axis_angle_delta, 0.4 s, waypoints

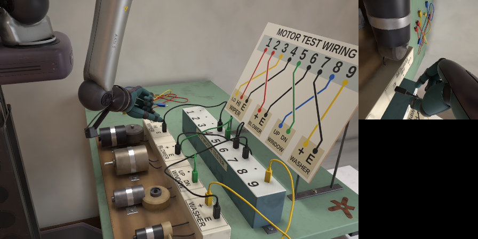R 363 -127 103, 85 -4 -53, 2 100 -5, 10, tips 15 30 124, 15 65 126, 6 44 74, -10 40 66, -22 39 59. Base. Camera 148 -930 489, 30 85 -43, 94 -33 0

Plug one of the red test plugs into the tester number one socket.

position: -2.5 1.9 8.2; rotation: -0.01 0.94 0.34 15.9; gripper: 1.0; thumb: 0.0 0.0 0.0; index: -0.1 0.0 -0.1; middle: 0.0 0.0 0.0; ring: 0.0 0.0 -0.1; little: 0.0 0.1 0.0
base: 0.0 0.0 0.0
